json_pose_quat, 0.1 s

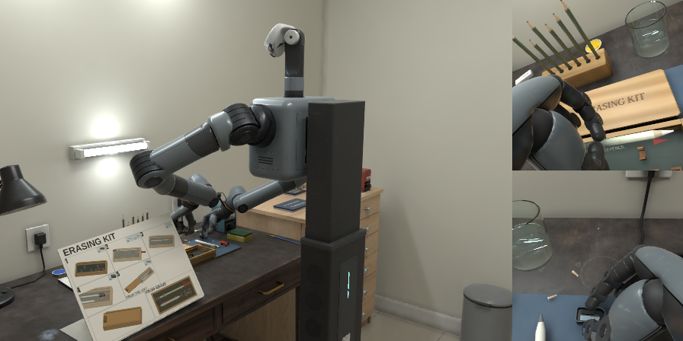R 584 -111 30, -2 58 -82, 96 -22 -18, 2, tips 17 33 123, 25 58 124, 6 45 63, -14 43 57. L 471 97 104, -9 -16 -98, -92 -37 14, 0, tips 17 -37 108, 24 -52 110, 6 -45 63, -14 -43 56. Base. Camera -901 1301 696, 64 -75 -19, -76 -65 0
{"right": {"position": [0.584, -0.111, 0.030], "rotation": [0.249, -0.760, -0.574, -0.173], "gripper": 0.002, "thumb": [0.017, 0.033, 0.123], "index": [0.025, 0.058, 0.124], "middle": [0.006, 0.045, 0.063], "ring": [-0.014, 0.043, 0.057]}, "left": {"position": [0.471, 0.097, 0.104], "rotation": [0.091, 0.828, -0.553, 0.007], "gripper": 0.000, "thumb": [0.017, -0.037, 0.108], "index": [0.024, -0.052, 0.110], "middle": [0.006, -0.045, 0.063], "ring": [-0.014, -0.043, 0.056]}, "base": [0.000, 0.000, 0.000]}

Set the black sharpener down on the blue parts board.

{"right": {"position": [0.584, -0.111, 0.025], "rotation": [0.249, -0.761, -0.574, -0.172], "gripper": 0.000, "thumb": [0.020, 0.047, 0.118], "index": [0.024, 0.044, 0.118], "ring": [-0.013, 0.042, 0.057]}, "left": {"position": [0.471, 0.096, 0.104], "rotation": [0.093, 0.827, -0.554, 0.007], "thumb": [0.025, -0.059, 0.097], "index": [0.023, -0.027, 0.084], "ring": [-0.013, -0.043, 0.056]}}
